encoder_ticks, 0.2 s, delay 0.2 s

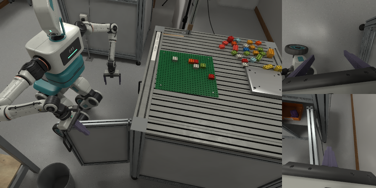R joints 113 88 -99 116 86 -74 -159, 471 -409 863, 48 7 -88, 13 -99 0, 0. L joints 54 61 -122 106 39 -41 8, 235 331 418, 0 1 -100, 92 40 0, 128. Torso joints 195. Base. Camera 869 -761 1790, -18 60 -77, 94 35 5
3328,3047,917,3367,3032,1203,244,0,2660,2744,659,3253,2488,1578,2144,128,195,0,0,2048

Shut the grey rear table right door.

3302,3037,916,3464,3002,1211,328,0,2660,2744,659,3252,2489,1579,2144,128,195,0,0,2048
